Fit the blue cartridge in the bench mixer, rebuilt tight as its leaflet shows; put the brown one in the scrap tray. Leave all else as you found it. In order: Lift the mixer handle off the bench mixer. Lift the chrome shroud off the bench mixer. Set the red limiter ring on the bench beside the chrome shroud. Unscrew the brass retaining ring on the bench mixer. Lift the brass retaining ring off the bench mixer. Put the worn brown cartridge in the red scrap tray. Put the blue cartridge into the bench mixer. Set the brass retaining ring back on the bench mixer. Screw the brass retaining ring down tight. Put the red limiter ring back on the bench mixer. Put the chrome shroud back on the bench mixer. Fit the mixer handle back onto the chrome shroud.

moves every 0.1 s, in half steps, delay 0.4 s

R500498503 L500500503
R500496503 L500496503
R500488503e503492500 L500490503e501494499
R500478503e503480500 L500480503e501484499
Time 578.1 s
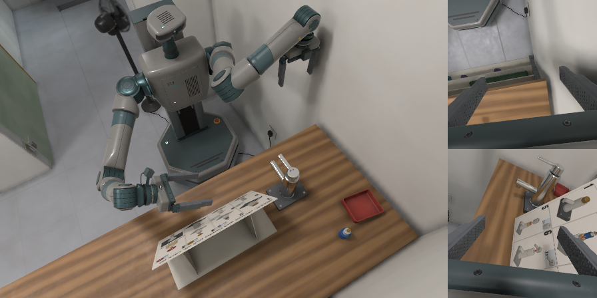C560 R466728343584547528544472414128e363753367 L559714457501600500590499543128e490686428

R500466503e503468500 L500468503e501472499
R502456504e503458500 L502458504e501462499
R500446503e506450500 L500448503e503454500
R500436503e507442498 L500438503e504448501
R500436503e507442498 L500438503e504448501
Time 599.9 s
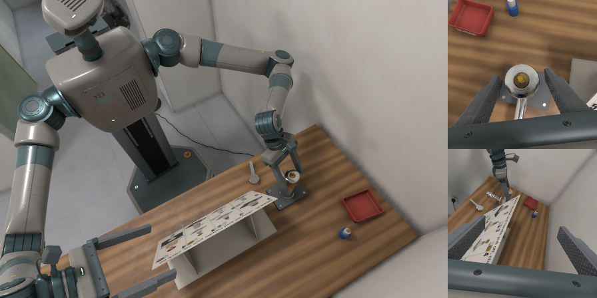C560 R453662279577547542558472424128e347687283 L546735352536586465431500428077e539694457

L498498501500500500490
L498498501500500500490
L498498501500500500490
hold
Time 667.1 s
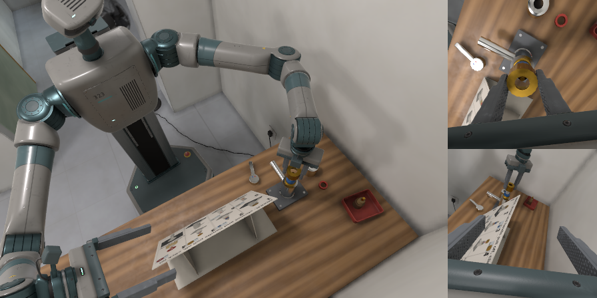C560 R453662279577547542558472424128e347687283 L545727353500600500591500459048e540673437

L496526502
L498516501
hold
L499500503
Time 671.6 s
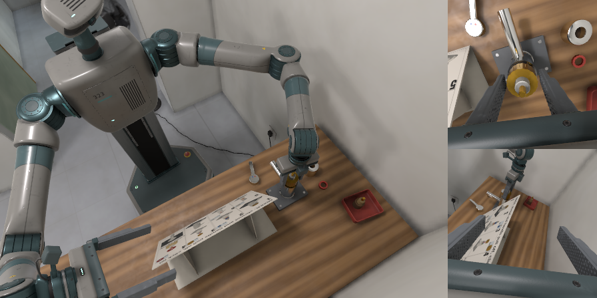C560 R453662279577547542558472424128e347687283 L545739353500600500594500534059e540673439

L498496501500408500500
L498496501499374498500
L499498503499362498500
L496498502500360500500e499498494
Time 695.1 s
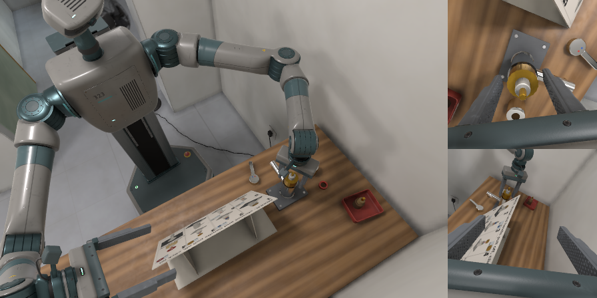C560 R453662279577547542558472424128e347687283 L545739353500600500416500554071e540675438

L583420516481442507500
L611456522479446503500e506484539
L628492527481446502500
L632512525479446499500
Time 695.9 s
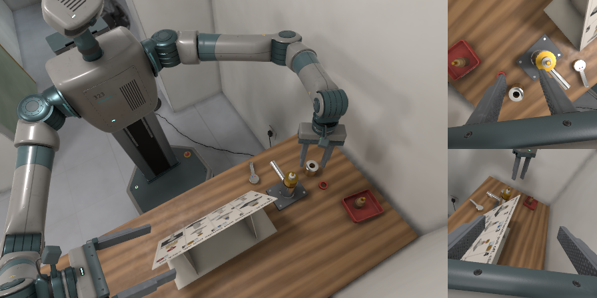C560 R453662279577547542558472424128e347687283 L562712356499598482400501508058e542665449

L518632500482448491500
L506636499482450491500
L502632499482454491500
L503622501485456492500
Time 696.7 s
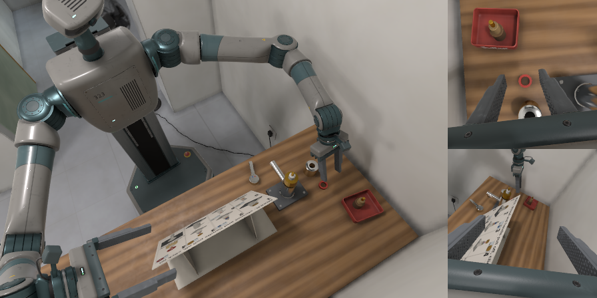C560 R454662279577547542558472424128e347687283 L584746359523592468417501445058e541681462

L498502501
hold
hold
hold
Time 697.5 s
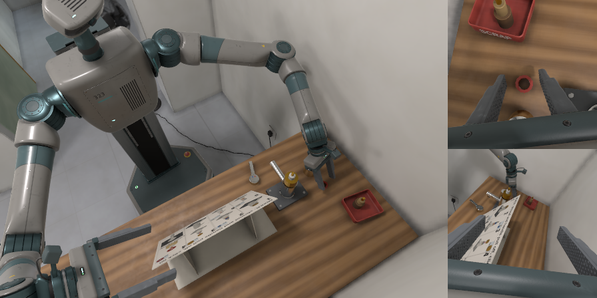C560 R454662279577547542558472424128e347687283 L585761359532589467428500431058e540688463

L498528501
hold
hold
hold
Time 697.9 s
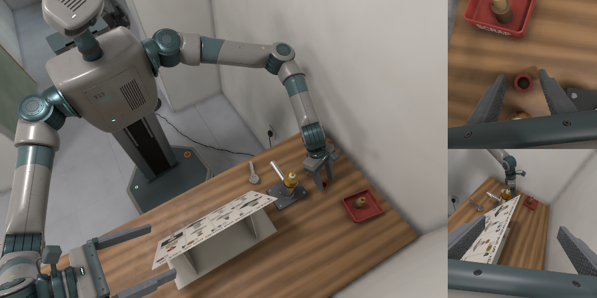C560 R453662279577547542558472424128e347687283 L585766359532589467428500430058e540690462

hold
hold
hold
L497498499
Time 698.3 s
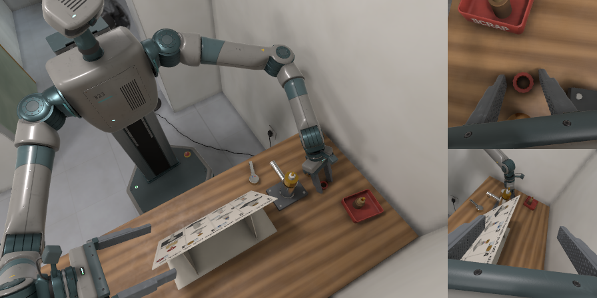C560 R453662279577547542558472424128e347687283 L585770359532589467428500430058e539692462

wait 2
L497498499500500500460
L497498499500500500460
L498498501500500500460
L498498501500500500490
L498484501500500500490
L498460501500500500490
L498424501
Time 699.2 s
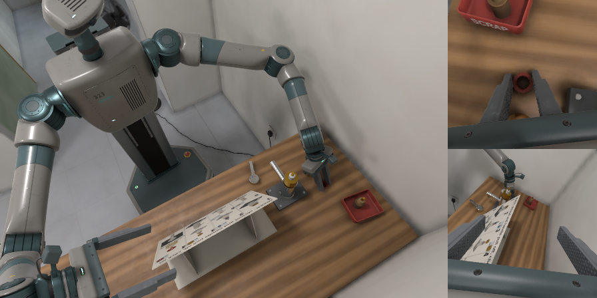C560 R453662279577547542558472424128e347687283 L585770359532589467428500430034e539692461

L496392502
L496370502
L498358501500498500500e509444500
L494356501e508442498
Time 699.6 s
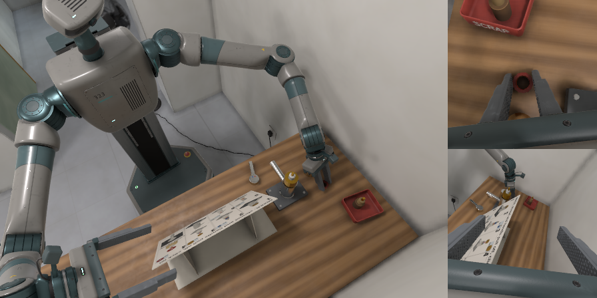C560 R454662279577547542558472424128e347687283 L585767359532589467428500430034e539691462

L484356499
L462364494
L438378490500498500500
L408402484
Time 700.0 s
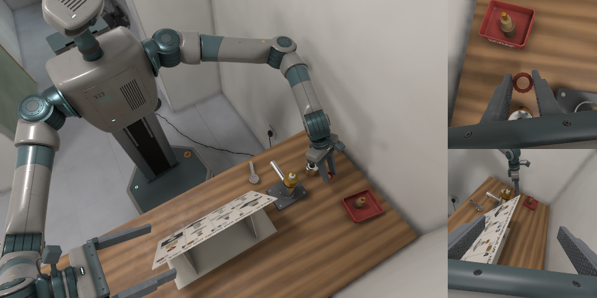C560 R453662279577547542558472424128e347687283 L585746359532589467429500430034e541683464

L384430480
L372458477503498501500
L366480475e501490455
L379494478501498502500
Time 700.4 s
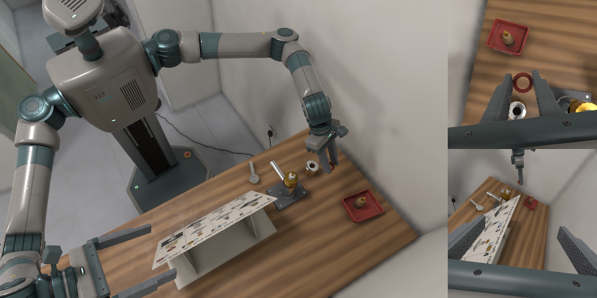C560 R454662279577547542559472424128e347687283 L578724358533589467429500429034e542675464

L401498483
L433498490
L464500495
hold
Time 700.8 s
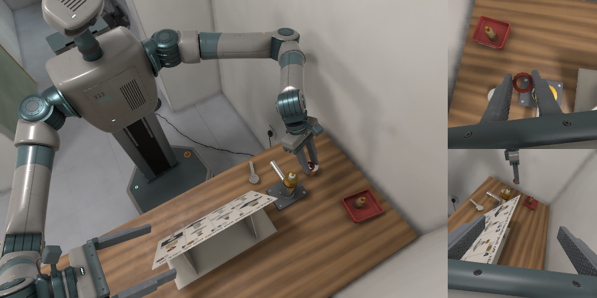C560 R453662279577547542559472424128e347687283 L557716354533589468430500428034e542672460

hold
hold
hold
L498516501
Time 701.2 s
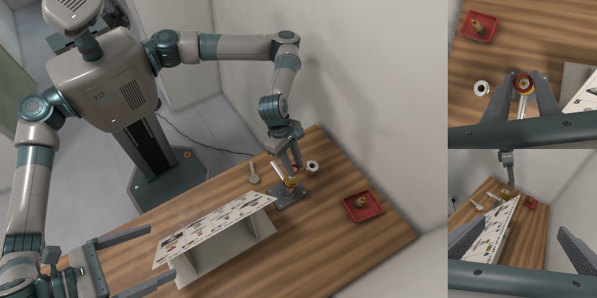C560 R453662279577547542559472424128e347687283 L546716352533589468431500428034e542671456

L498536501
L499550503
L499548503
L499542503
L498536501
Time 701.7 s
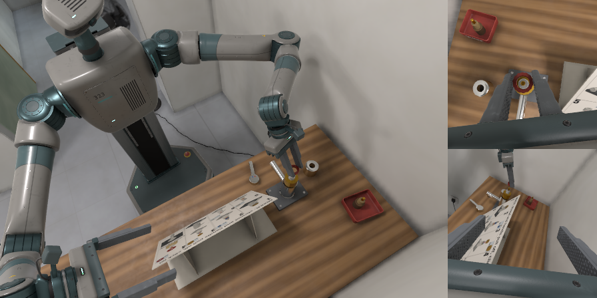C560 R453662279577547542558472424128e347687283 L546717352533589468431500428034e542672455

L496532502
L496530502
L496520502
hold
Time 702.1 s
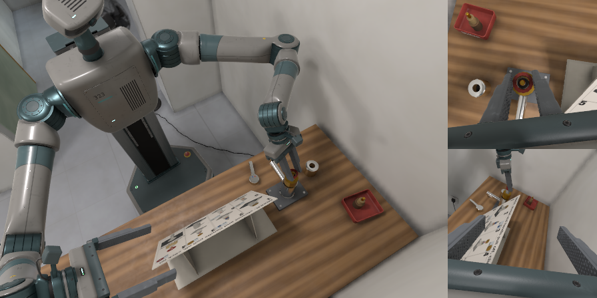C560 R453662279577547542558472424128e347687283 L547725352533589468431500428034e542675456

hold
hold
L496498500500500500524
hold
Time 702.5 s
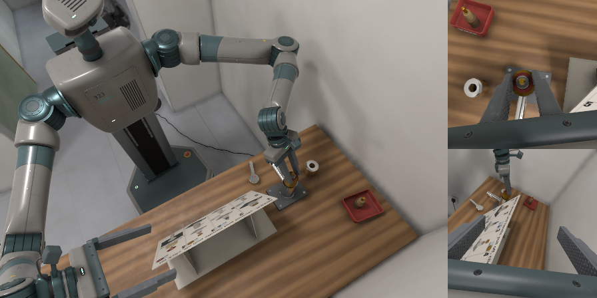C560 R454662279577547542558472424128e347687283 L547731352533589468431500428034e542678457

L498498501
hold
hold
hold
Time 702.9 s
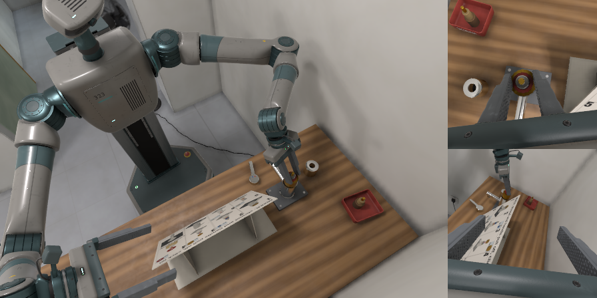C560 R454662279577547542558472424128e347687283 L546731352533589468431500428052e542678457

L498496501
hold
hold
L498474501500500500519
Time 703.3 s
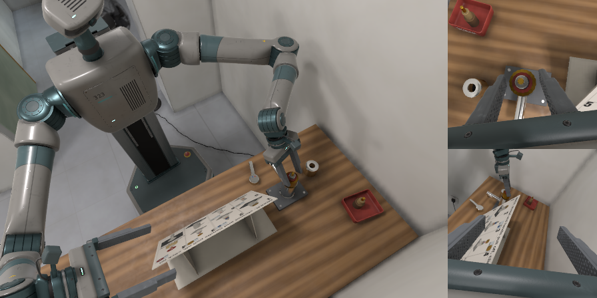C560 R453662279577547542558472424128e347687283 L546731352533589468431500428058e542678457

L499446503500498500500
L506412508499496498500e503458492
L518398520499492498500
L546418545498490496500
L576452570499488498500
L596486589499488498500
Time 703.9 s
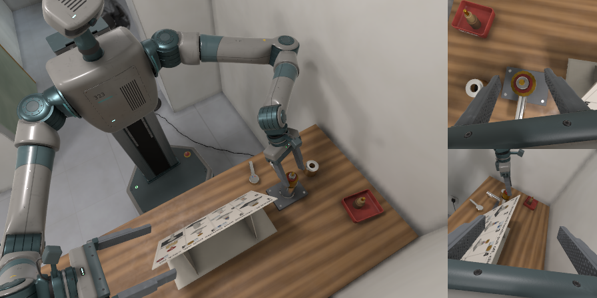C560 R454662279577547542558472424128e347687283 L547726352533589468431500428077e542677456

L602506593497488499500
L592536587496488497500
L577566574498486496500e490518571
L554598552497486495500e491524546
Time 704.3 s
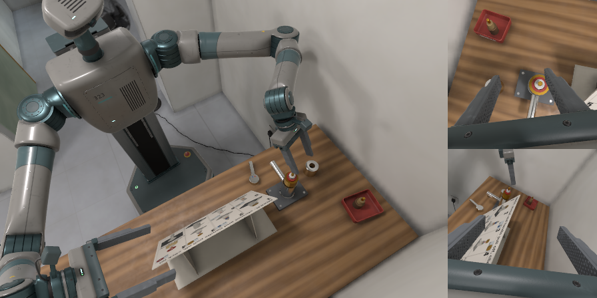C560 R453662279577547542558472424128e347687283 L555714359536588470435500424077e542670461

L533616531498486496500
L514626515498488496500
L505622506498490496500
L499602503498492496500
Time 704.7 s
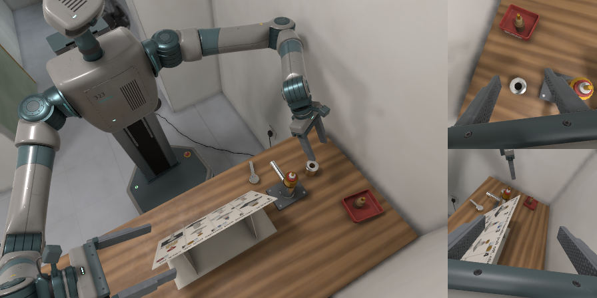C560 R454662279577547542558472424128e347687283 L571721374539587471441500419077e541672477

L498574501
L496540502
L496516502
hold
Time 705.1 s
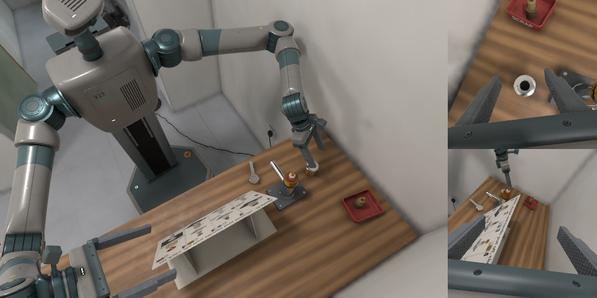C560 R454662279577547542558472424128e347687283 L574742376543586473447500415077e540678480

hold
L498518501
L498540501
L498562501
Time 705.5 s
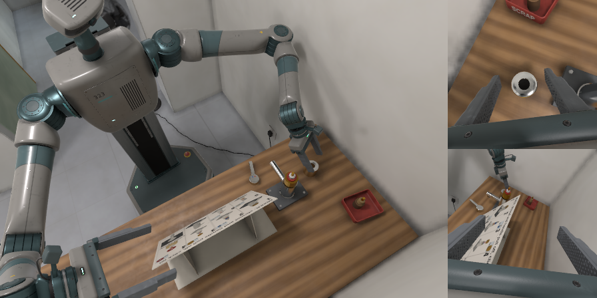C560 R454662279577547542558472424128e347687283 L574750377544586473448500414077e539682479

L498568501
L500562500
L498548501e499516485
L498526501
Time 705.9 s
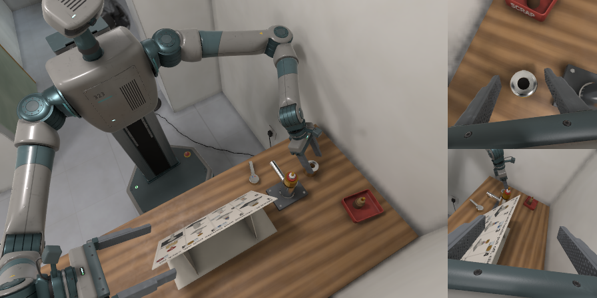C560 R453662279577547542558472424128e347687283 L574754377544586473448500414077e539683479

hold
hold
hold
L498498501500498500460
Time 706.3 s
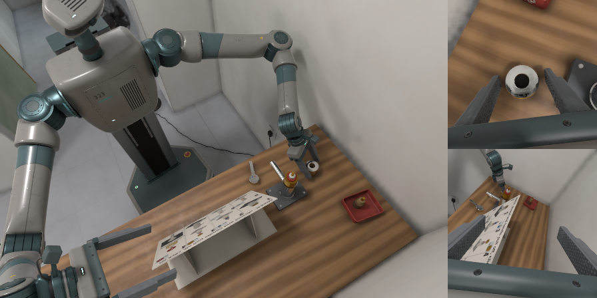C560 R454662279577547542558472424128e347687283 L574765376544586474448500414077e539687478

L498498501500498500460
L498498501500500500460
L496498502500500500490
L496494502500500500490
L496474502500500500490
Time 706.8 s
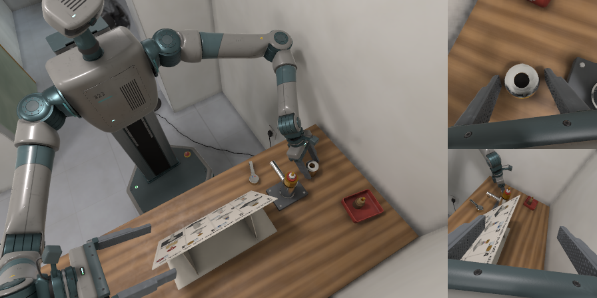C560 R454662279577547542558472424128e347687283 L574765377544586473448500414065e539687477

L498446501500502500500
L499410498500504500500
L497384499500508500500
L496368500500510500500
L496360500500510500500
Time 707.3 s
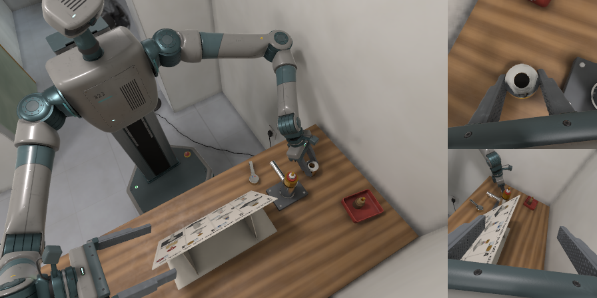C560 R454662279577547542558472424128e347687283 L574765377544586474449500414053e539687477

L490360494500510500500e505452497
L485362487500512500500
L466370472500512500500
L448384456500514500500
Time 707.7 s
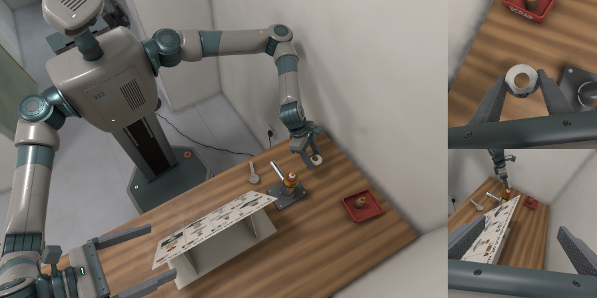C560 R454662279577547542558472424128e347687283 L574748376543586472446500416053e539681480

L425410436502514499500
L409436422502514499500
L400464417500512500500e510488409
L403482418500510500500
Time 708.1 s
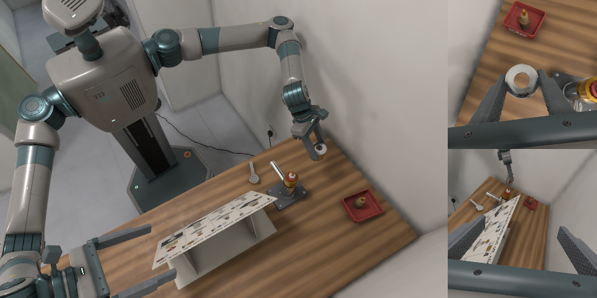C560 R454662279577547542558472424128e347687283 L572725374541586469440500420053e540673480

L419492432500508500500
L438496450500506500500
L465498473
L481498489498502501500
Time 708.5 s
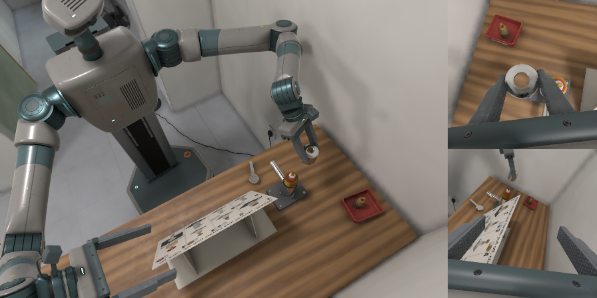C560 R454662279577547542558472424128e347687283 L558712362539586466434500425053e542670468

hold
hold
hold
hold
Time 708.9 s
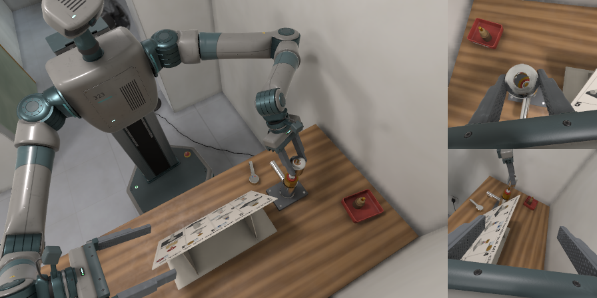C560 R453662279577547542559472424128e347687283 L547711352537586465431500428053e542670457

L498524501
L498548501
L499568503
L498570501
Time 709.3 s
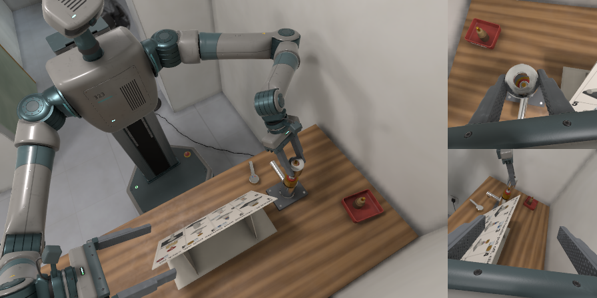C560 R453662279577547542558472424128e347687283 L546712352537586464431500428053e542670457

L499560503
L498546501
L498526501
hold
